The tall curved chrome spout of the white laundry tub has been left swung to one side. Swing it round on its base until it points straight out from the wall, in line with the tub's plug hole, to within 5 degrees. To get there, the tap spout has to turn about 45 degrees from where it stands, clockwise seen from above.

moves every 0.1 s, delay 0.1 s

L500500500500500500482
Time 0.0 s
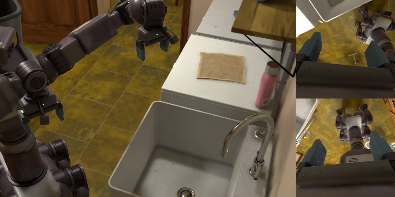C540 R420687442499600500418499443094e351655394 L506680528500600501418500443094e481673601

L504501495499498499500
L509502488497494497500
L517504477496490496500e511502486
L523505468495488495500e515501479
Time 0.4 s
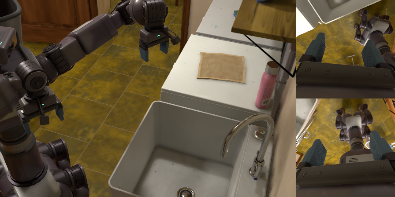C540 R420687442499600500418499443094e351655394 L508680525502600498421501439076e482673599

L529506460494487494500e517498473
L533508455493486494500
L536509453493486494500
L537510452494486494500
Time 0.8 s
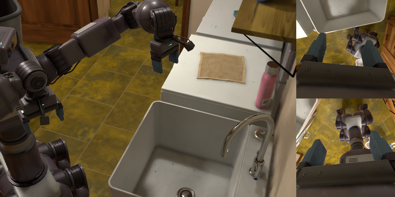C540 R420687442499600500418499443094e351655394 L520683509510599491433500425076e487672590

L537511453494486493500
L537512453494486493500
L538514454493486494500
L538516455493486494500e505484460
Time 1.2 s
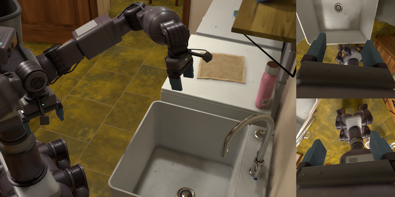C540 R420687442499600500418499443094e351655394 L536688488522597486451498413076e492665571

L539518457493486494500
L539518458493486493500
L539522459493486493500e502491454
L539525461494486493500e502495451
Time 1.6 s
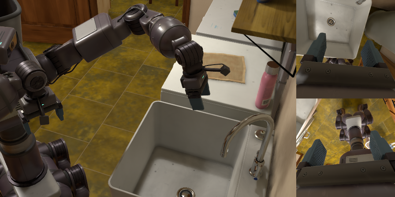C540 R420687442499600500418499443094e351655394 L551696471533593483469493405076e493660554

L538527465494486494500
L537529469493486494500
L533530476493486494500
L529530481493486494500
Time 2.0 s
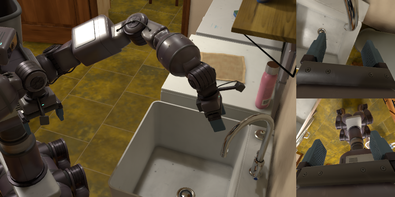C540 R420687442499600500418499443094e351656394 L564705459542589482484488402076e494660540

L524527487494487494500
L520523491494488494500
L514518495496491496500
L509513497497494497500
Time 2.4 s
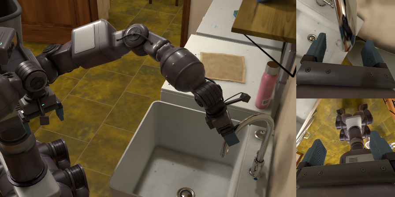C540 R420687442499600500418499443094e351656393 L573715454552584483501480402076e494665529

L505508499498496498500
hold
hold
L500501500
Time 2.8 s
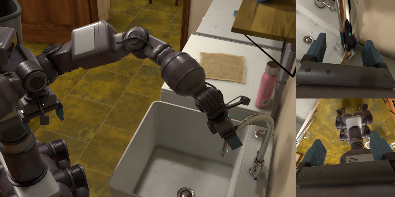C540 R420687442499600500418499443094e351656393 L575717454554582484505478403076e494667526

hold
hold
L500500500500500500460
L500499500500500500460
L500499499500500500460
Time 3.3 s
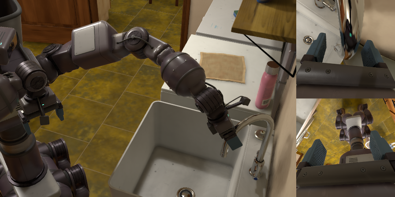C540 R420687442499600500418499443094e351656394 L575718454554582484505478402076e494667526

hold
L500501500500500500460
L500500501500500500460
L500500501500500500464
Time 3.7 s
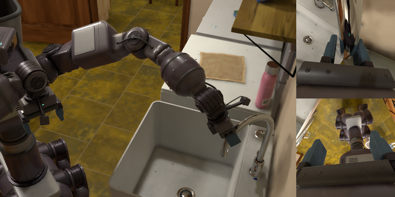C540 R420687442499600500418499443094e351656394 L575718454554582484505478402035e494667526

hold
hold
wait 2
L499500501498501500500
L498500504498503500500
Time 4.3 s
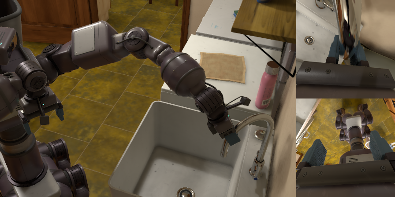C540 R420687442499600500418499443094e351656394 L575718454554583485504480402024e494667526

L496500510498507500500
L494500515498511500500
L493500520499514501500
L493500523499516501500e501494538
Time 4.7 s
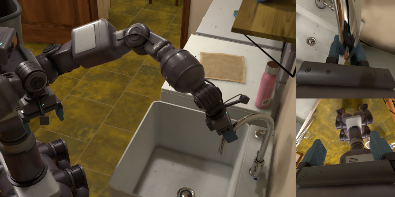C540 R420687442499600500418499443094e351656393 L574718457553582480495480402024e495666533

L494500526499517501500e500494539
L496499528499518501500e498496536
L498499528499518501500e499500534
L500499528499517501500e498501531
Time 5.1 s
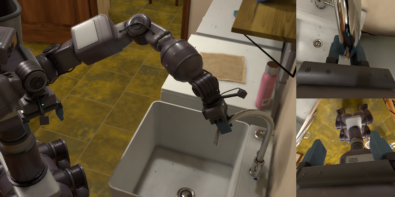C540 R420687442499600500418499443094e351655394 L571718467546582468471479406024e495664547

L502499528499516501500e497502529
L504499529499517501500e499505525
L505499527500516501500e499506520
L506500524500513501500e498503514
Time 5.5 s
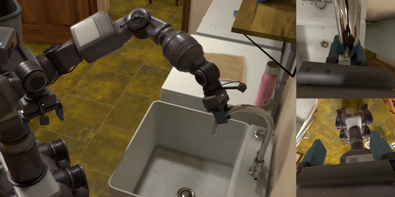C540 R420687442499600500418499443094e351655394 L571718478536582456448479417024e495665559

L506500518500510501500e498501508
L505500514500507501500e500501503
L504500509500503501500e500500501
hold
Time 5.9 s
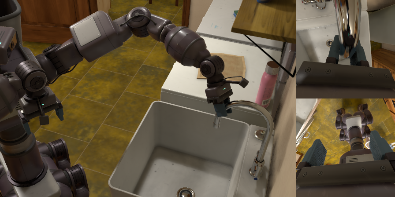C540 R420687442499600500418499443094e351656393 L573718485527582450433479429024e495666564

hold
hold
hold
L502500502500498501540
L502500502500498501540
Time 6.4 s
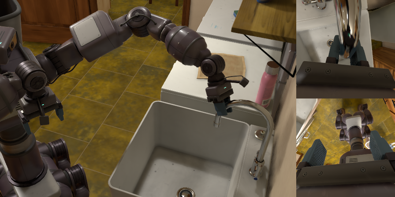C540 R420687442499600500418499443094e351655394 L573718486527582450432479429024e495666564

L502500501500498501540
L502500501500498501540
L502500501500498501540
L500500500500499501540
L499499500500499501540
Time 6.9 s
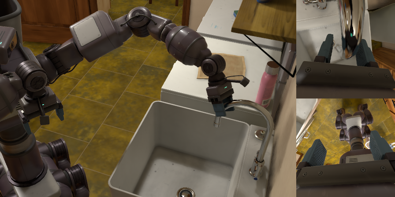C540 R420687442499600500418499443094e351655394 L573718486527582450433479429057e495666564

L500499500500500501530
L500500500500500500500
hold
L500500500
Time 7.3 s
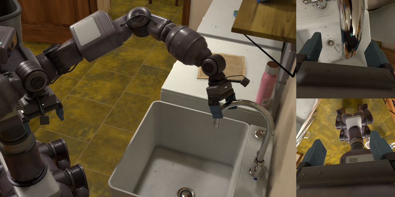C540 R420687442499600500418499443094e351655394 L573718486527582450434478428094e495666564

hold
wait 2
L499499500
L498495503
L496488507
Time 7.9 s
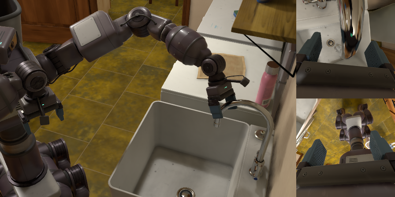C540 R420687442499600500418499443094e351655394 L573717486527582450434478428094e495666564

L493480513
L491472517
L489467520
L489465521
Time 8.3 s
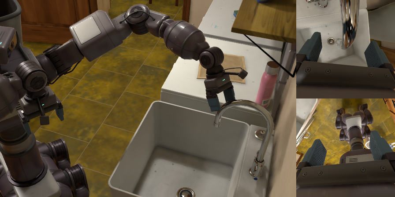C540 R420687442499600500418499443094e351655394 L571710491527582450434478428094e493666571

L489466520
L490470518
L492477514
L495485509
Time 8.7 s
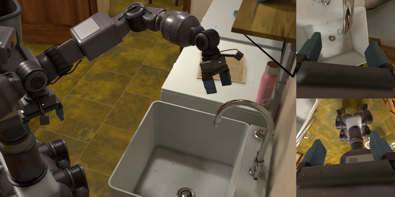C540 R420687442499600500418499443094e351655394 L566697499527582450434478428094e491670580

L498492504
hold
hold
hold
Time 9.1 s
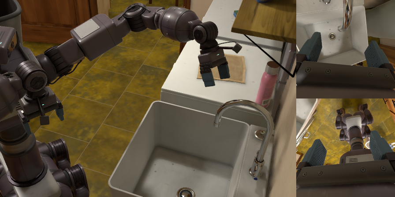C540 R420687442499600500418499443094e351655394 L565693501527582450434478428094e491671582

hold
hold
hold
hold
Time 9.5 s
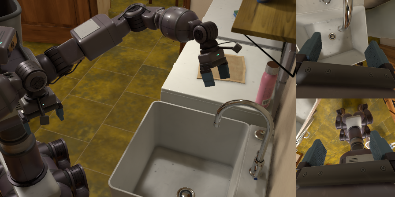C540 R420687442499600500418499443094e351655394 L565693501527582450434478428094e491671582

hold
hold
hold
hold
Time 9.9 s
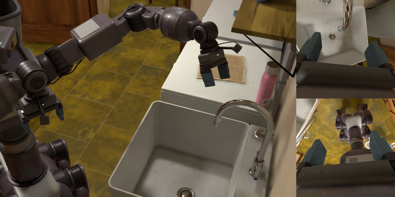C540 R420687442499600500418499443094e351655394 L565693501527582450434478428094e491671582

done
